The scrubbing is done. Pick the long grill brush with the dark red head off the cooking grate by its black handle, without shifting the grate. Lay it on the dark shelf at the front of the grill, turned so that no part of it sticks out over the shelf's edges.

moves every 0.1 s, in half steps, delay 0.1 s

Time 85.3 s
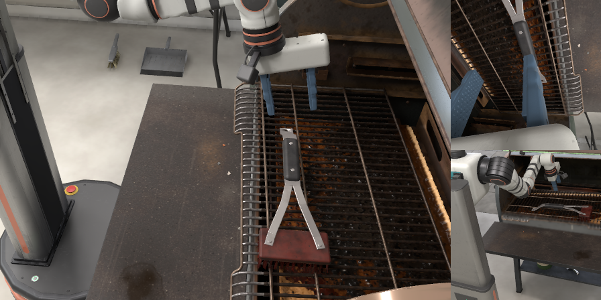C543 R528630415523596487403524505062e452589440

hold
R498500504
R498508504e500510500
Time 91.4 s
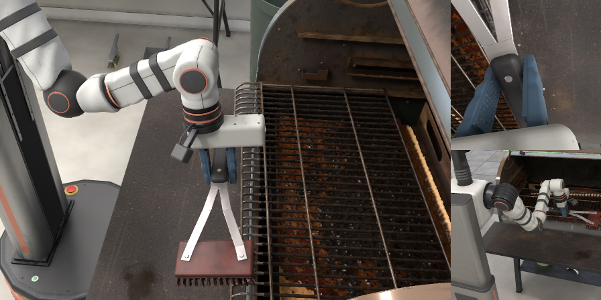C543 R498658395512598485401513506032e431630421

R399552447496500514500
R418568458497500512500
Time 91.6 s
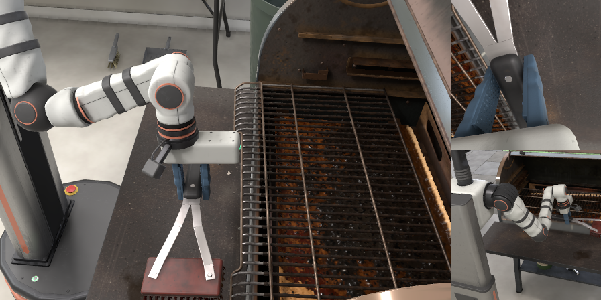C543 R486662389507598484401508506032e420630412

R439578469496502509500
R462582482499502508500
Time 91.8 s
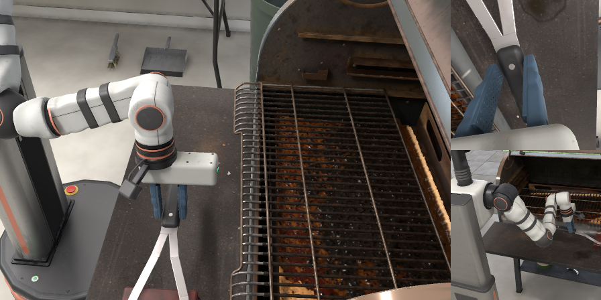C543 R477670384503599483400504506018e410628405

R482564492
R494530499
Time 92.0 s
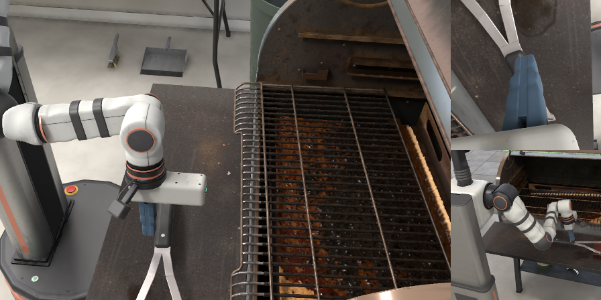C543 R472679381500599483400501507000e407629406

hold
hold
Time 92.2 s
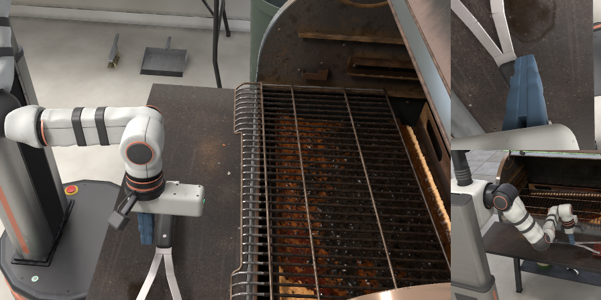C543 R472683381499599483400500507000e406629408

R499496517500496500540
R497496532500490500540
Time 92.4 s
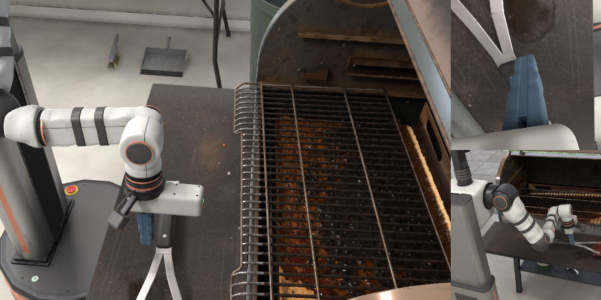C543 R472683381499599483400500507000e406629408

R498494536500488500540
R497494532500490500540
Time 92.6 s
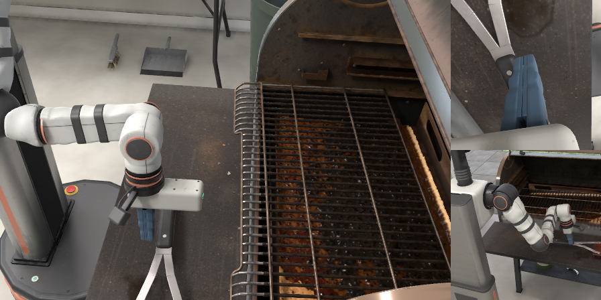C543 R471682384500599483400500503006e405631409

R498498519499496502530
R499500506
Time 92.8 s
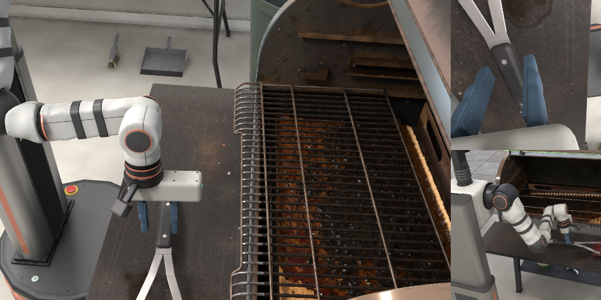C543 R471682388501598483400501499046e405632412

R502500501500500500500
hold
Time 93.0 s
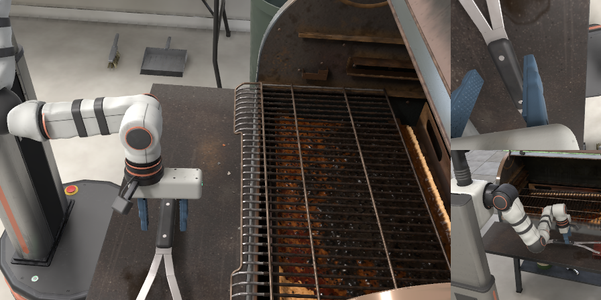C543 R471682388500598482400500499062e405632413

R499502502
R504516500
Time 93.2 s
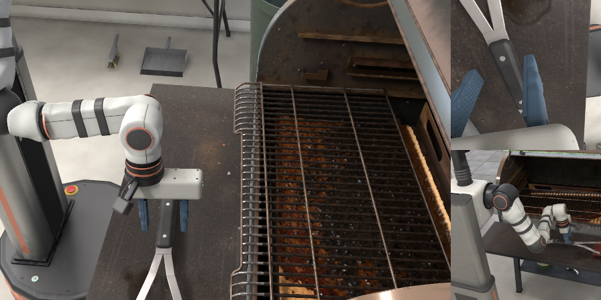C543 R471682388500598483400500499062e405632412

R511534496
R511540494
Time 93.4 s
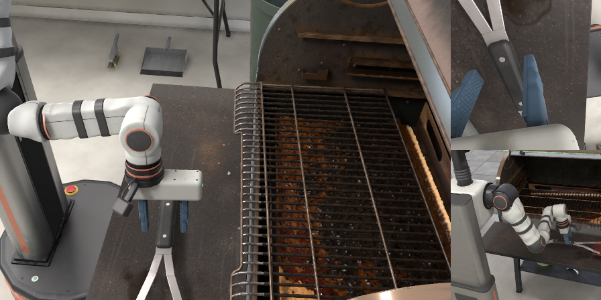C543 R471683388500598483400500499062e405633413

R509538495
R508530497
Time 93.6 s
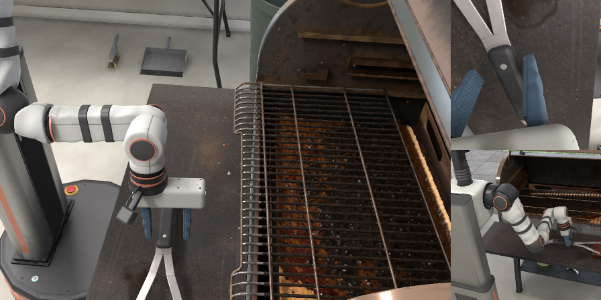C543 R473688387500599483400500499062e408633415

R505524498
R503512499
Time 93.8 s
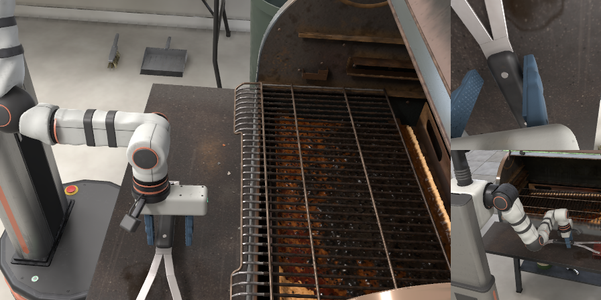C543 R474692386500599483400500499062e409634417

hold
hold
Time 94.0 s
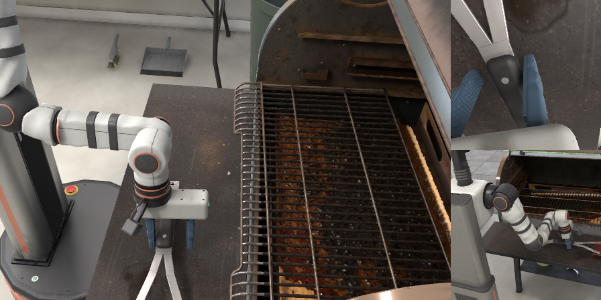C543 R474693386500598483400500499062e410634417

hold
hold
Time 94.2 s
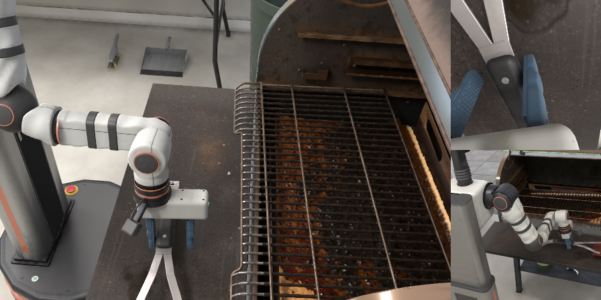C543 R474693386500598483400500499062e410634417

R502500501500502500500
R502502501
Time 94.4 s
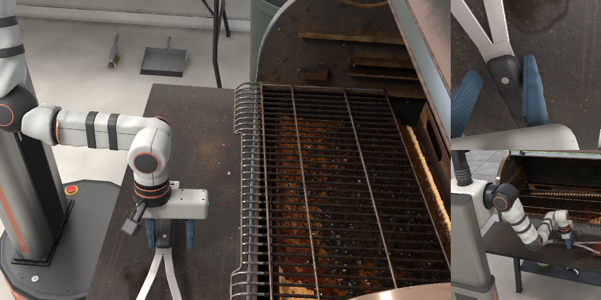C543 R474693386500598483400500499062e410634417

R502502501
hold
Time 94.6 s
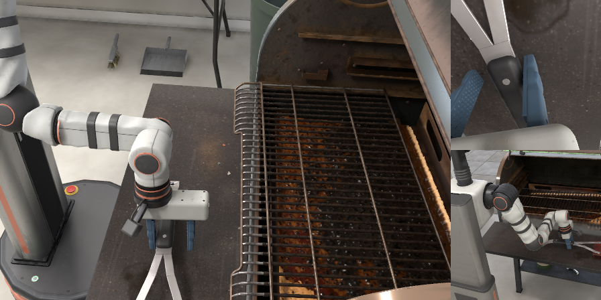C543 R474694386500598483400500500062e410634417

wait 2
R499498502500500500460
R499498502500500500460
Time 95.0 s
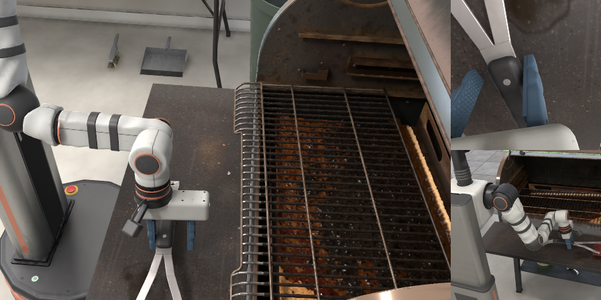C543 R474694386500599483400500500062e410634417

R499500502500500500460
R499500502500500500460
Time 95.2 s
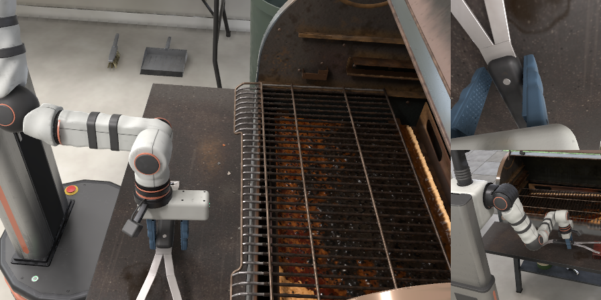C543 R474694386500599483400500500036e410634417

R499500502500500500490
R499500502500500500490
R499492502500500500490
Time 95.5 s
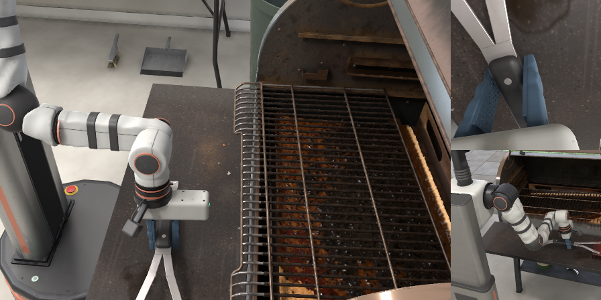C543 R474694386500599483400500499032e410634417

R499480502
R500470500
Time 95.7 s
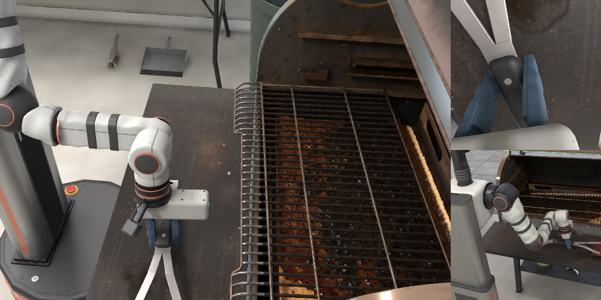C543 R474693386500599483400500499033e410634417

R496464500
R495468502
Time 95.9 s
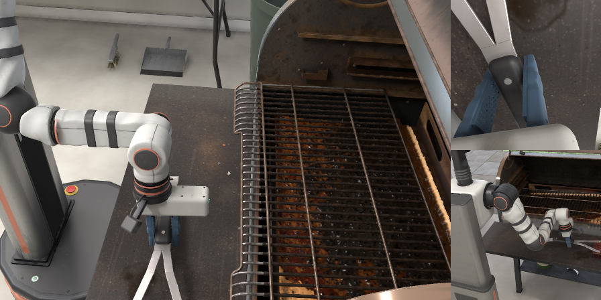C543 R474690386500599484400500499032e410633415

hold
hold
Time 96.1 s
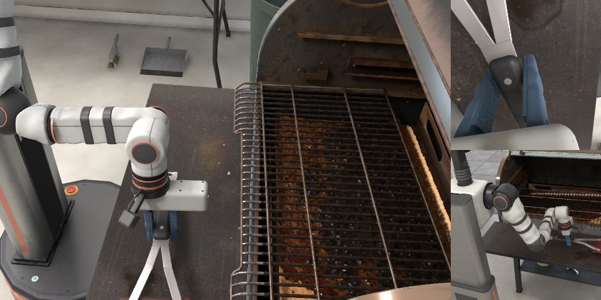C543 R474687386500599484400500499032e408633414

hold
hold
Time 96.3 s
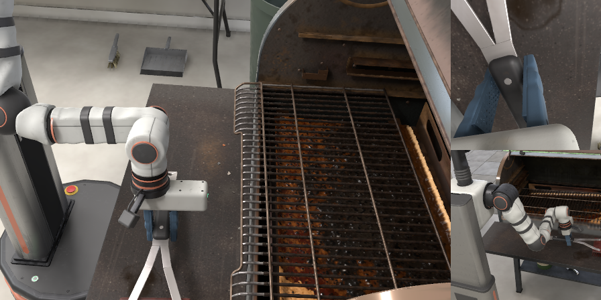C543 R474687386500599484400500499032e408633414

R492506503494506499500
R488516503492510499500
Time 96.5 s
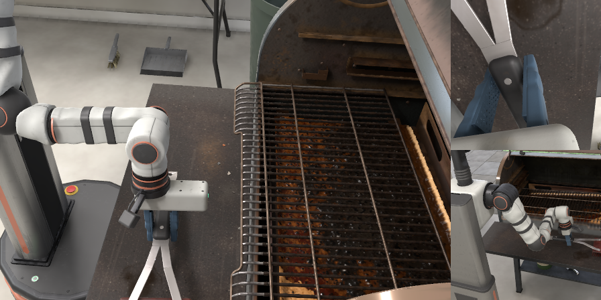C543 R474687386500599483400500500032e408633414

R490522502494510499500
R495520502496506498500
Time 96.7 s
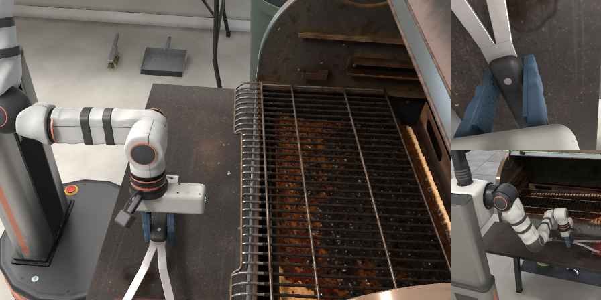C543 R472690386499598481400500504032e408634416

R497516501
R498512499
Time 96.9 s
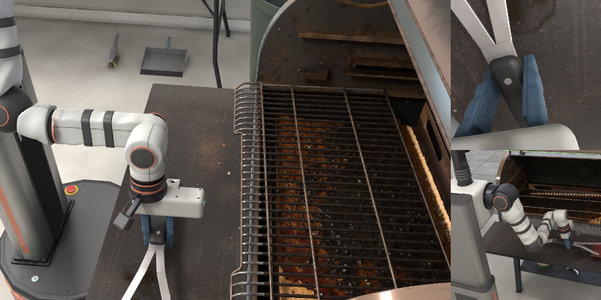C543 R472692386499598481400500506032e408634417

hold
R501498503
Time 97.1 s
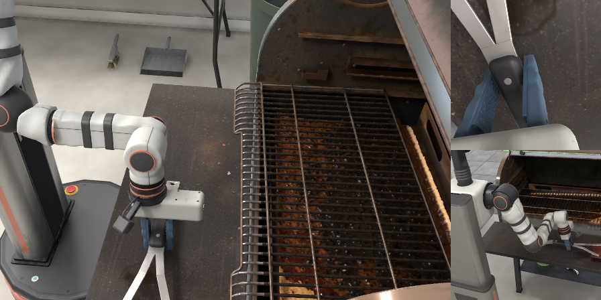C543 R472694386499598481400500506033e408634417

R501498503496502500500
R499498502
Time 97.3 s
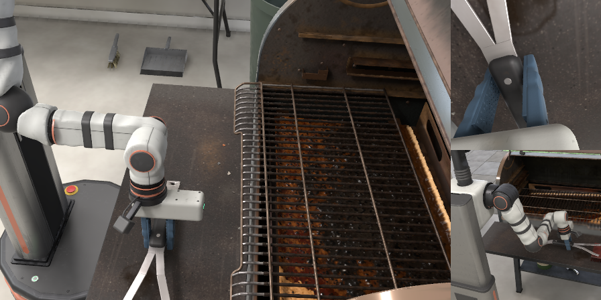C543 R472693386499598481400501506032e408634417

hold
R500498500500500500540
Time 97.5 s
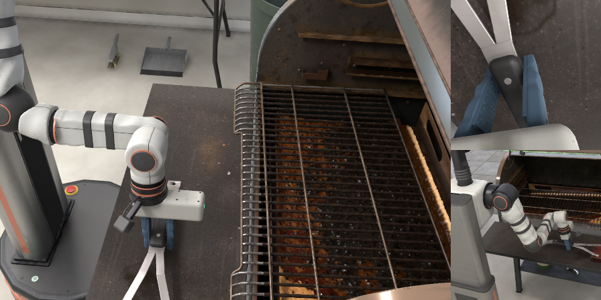C543 R472694386499598481400500507032e408634418

R500498500500500500540
R499498502498500499540
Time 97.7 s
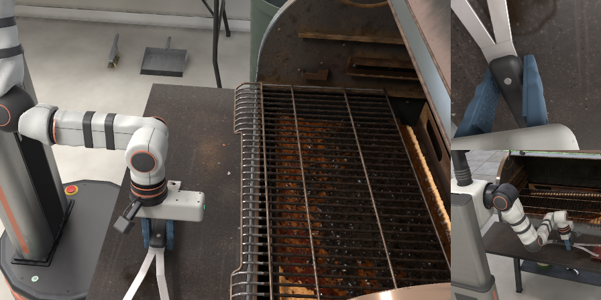C543 R472693386499598482400500507033e408634417

R499500502498500499538
R499500502
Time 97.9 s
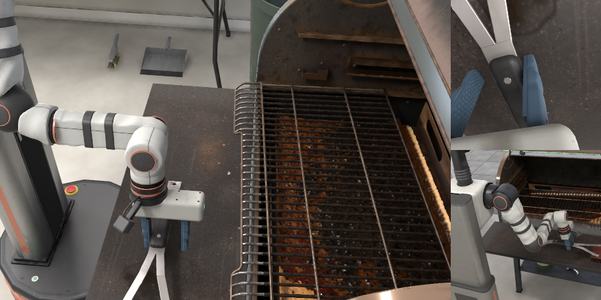C543 R472693386499598481400501507072e408634417

hold
R499498502
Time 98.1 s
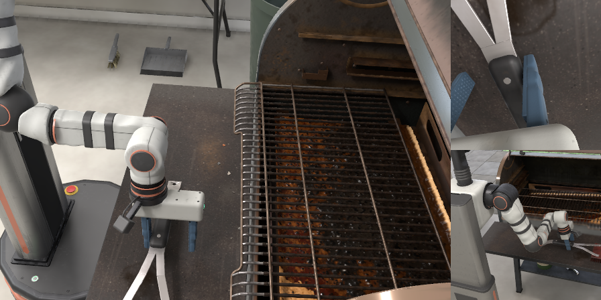C543 R472693386499598481400501507075e408634418

R495488502
R490472502
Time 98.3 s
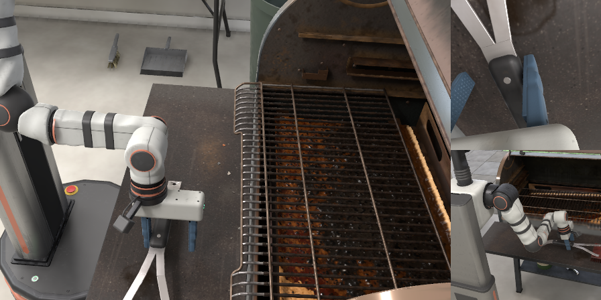C543 R472693386499598481400501507075e408634418

R488448502
R490430502
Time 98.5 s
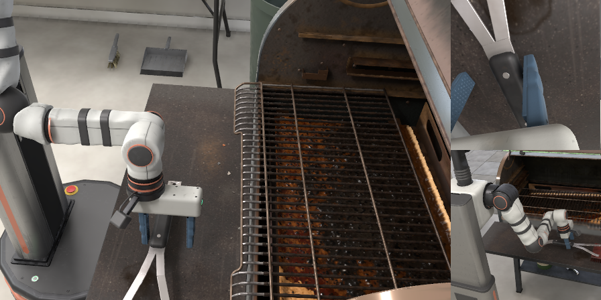C543 R470689386499598481400501507075e406634416

R493420501
R495418502
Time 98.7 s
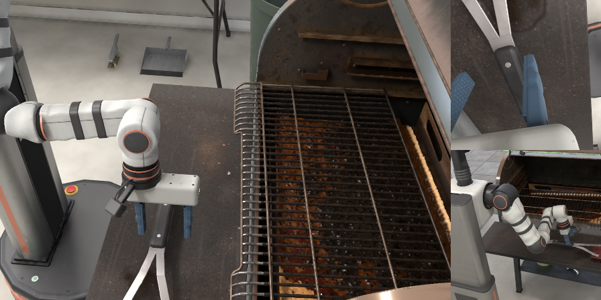C543 R469681387500598480400501507075e404632412

R498426504
R499440502
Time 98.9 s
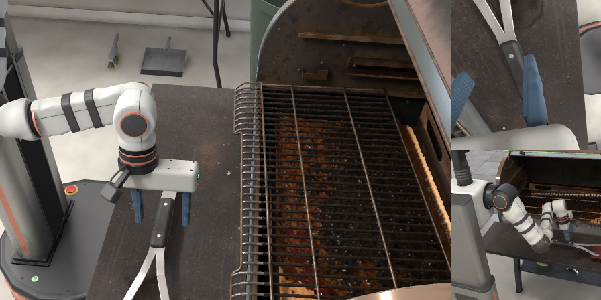C543 R469672387500598480400501507075e403629407

R499466502
R499488502
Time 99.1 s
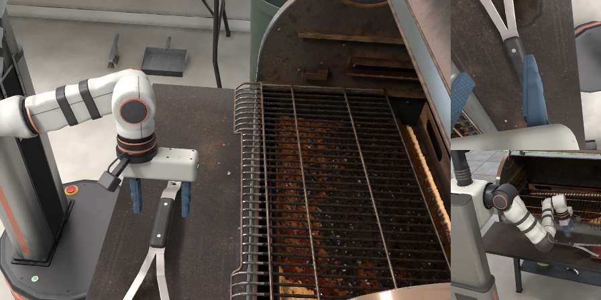C543 R469666387500598480400501507075e403626402

hold
hold
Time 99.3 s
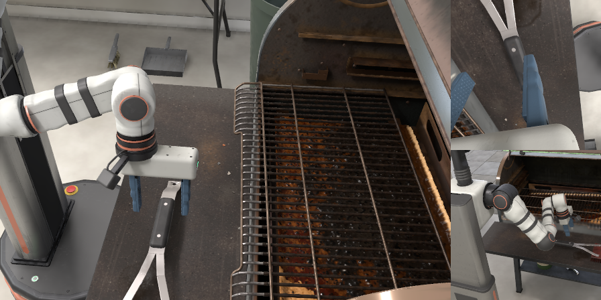C543 R469666387499598481400501507075e403625401

hold
hold
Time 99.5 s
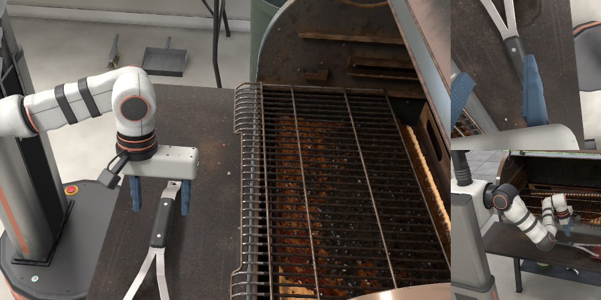C543 R469666387499598481400501507075e403625401

hold
hold
